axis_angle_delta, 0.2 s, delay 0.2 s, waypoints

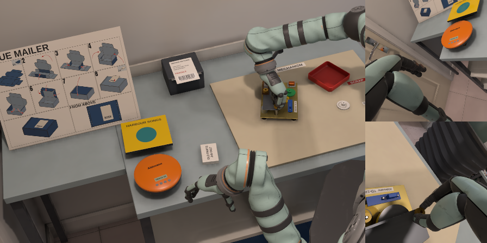R 374 -384 66, 1 1 -100, -75 66 0, 4, tips 13 28 104, 13 50 105, 6 38 52. L 391 102 194, 0 0 -100, -100 0 0, 81, tips 13 10 103, 18 -89 104, 3 -89 105. Base. Camera 83 775 1222, 33 -62 -71, -92 -39 -8

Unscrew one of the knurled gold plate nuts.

right position: 0.0 0.1 0.0; rotation: -0.03 0.01 -1.00 13.3; gripper: 0.6; thumb: 0.1 -0.1 0.0; index: 0.0 0.2 0.0; middle: 0.0 0.0 0.0
left position: 0.0 0.0 0.0; rotation: -0.79 -0.61 0.02 0.1
base: 0.0 0.0 0.0
